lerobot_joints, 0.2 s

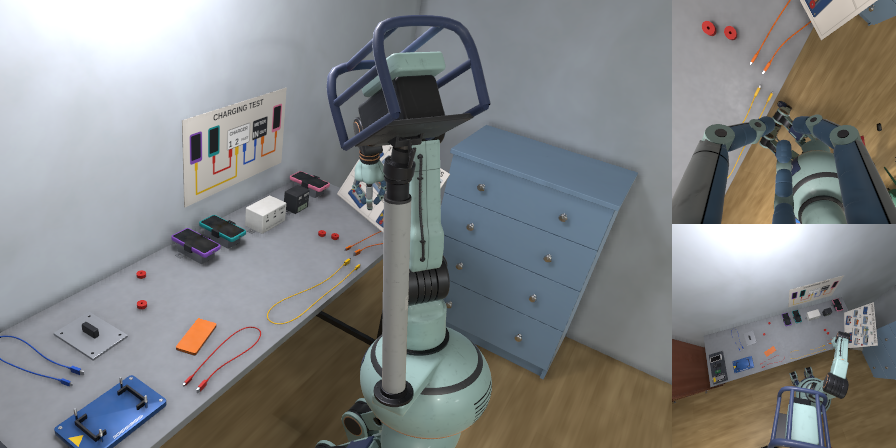R joints 40 0 113 -5 57 143, 272 -283 248, -7 -17 -98, -100 1 7, 24, tips 0 -20 146, 17 10 147, -17 10 147. Torso joints 229. Base. Camera -420 1088 1072, 43 -74 -51, -82 -56 11
{"j1.pos": 40.4, "j2.pos": 0.0, "j3.pos": 112.9, "j4.pos": -4.7, "j5.pos": 56.7, "j6.pos": 143.1, "grip.pos": 17, "thumb_x.pos": 0.0, "thumb_y.pos": -20.3, "thumb_z.pos": 146.4, "index_x.pos": 17.0, "index_y.pos": 9.7, "index_z.pos": 146.6, "middle_x.pos": -16.8, "middle_y.pos": 9.6, "middle_z.pos": 146.6, "t1.pos": 228.9, "forward.pos": 0.0, "left.pos": 0.0, "turn_left.pos": 0.0}

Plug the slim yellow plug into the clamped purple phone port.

{"j1.pos": 40.5, "j2.pos": 0.1, "j3.pos": 112.8, "j4.pos": -4.6, "j5.pos": 56.7, "j6.pos": 143.0, "grip.pos": 17, "thumb_x.pos": 0.0, "thumb_y.pos": -20.9, "thumb_z.pos": 146.3, "index_x.pos": 17.3, "index_y.pos": 9.8, "index_z.pos": 146.7, "middle_x.pos": -17.2, "middle_y.pos": 9.7, "middle_z.pos": 146.8, "t1.pos": 228.9, "forward.pos": 0.1, "left.pos": 9.3, "turn_left.pos": 0.0}
